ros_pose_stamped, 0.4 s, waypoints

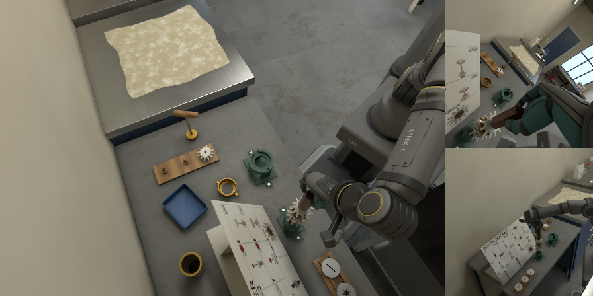R 484 -21 268, 0 0 -100, -31 -95 0, 14, tips 13 20 105, 13 58 105, 5 36 62. Camera 741 7 888, -29 -37 -88, -72 70 -5
pose: {position: {x: 0.4844, y: -0.0214, z: 0.2679}, orientation: {x: 0.988, y: -0.155, z: 0.001, w: 0.001}}
gripper: {position: 0.0144}
thumb: {thumb_x: 0.0127, thumb_y: 0.0203, thumb_z: 0.1045}
index: {index_x: 0.0127, index_y: 0.0584, index_z: 0.1053}
middle: {middle_x: 0.0054, middle_y: 0.0363, middle_z: 0.0621}

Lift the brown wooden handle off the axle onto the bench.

pose: {position: {x: 0.4843, y: -0.0219, z: 0.2681}, orientation: {x: 0.992, y: 0.126, z: 0.000, w: 0.001}}
gripper: {position: 0.0000}
thumb: {thumb_x: 0.0128, thumb_y: 0.0268, thumb_z: 0.1037}
index: {index_x: 0.0136, index_y: 0.0512, index_z: 0.1045}
middle: {middle_x: 0.0054, middle_y: 0.0365, middle_z: 0.0615}
